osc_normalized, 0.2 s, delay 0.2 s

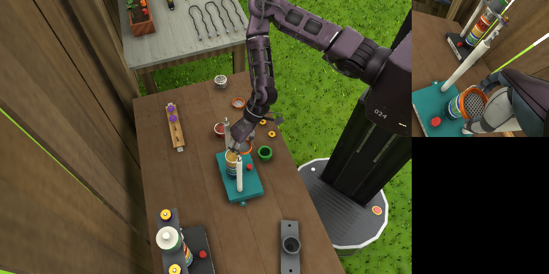R 384 -328 214, -1 0 -100, 98 -17 -1, 52, tips 12 7 104, 20 71 105, 5 71 105, -9 35 47, -18 35 43. Base. Camera 802 9 1099, -34 -43 -83, -67 73 -10

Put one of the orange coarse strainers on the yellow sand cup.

[0.046, -0.032, -0.057, 0.010, 0.003, -0.056, 0.08, 0.000, 0.000, 0.000, 0.000, 0.000, 0.000, 0.000, 0.000, 0.000, 0.000, 0.000, 0.000, 0.000, 0.000, 0.000, 0.000, 0.000, 0.000]
